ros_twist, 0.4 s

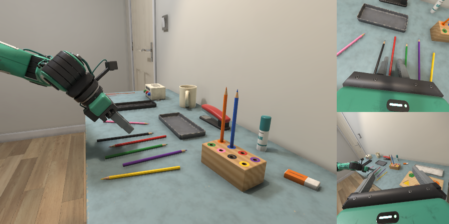R 507 -474 1104, 73 65 -22, 65 -76 -7, 110. L 639 60 837, 65 5 -76, 7 -100 0, 27. Camera 552 -484 1050, 34 89 -30, 93 -36 0

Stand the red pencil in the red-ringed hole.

right_twist: {linear: {x: 0.000, y: 0.000, z: 0.000}, angular: {x: 0.00, y: 0.00, z: 0.00}}
right_gripper: {position: 0.110}
left_twist: {linear: {x: 0.087, y: 0.006, z: -0.082}, angular: {x: 0.00, y: 0.00, z: 0.00}}
left_gripper: {position: 0.027}
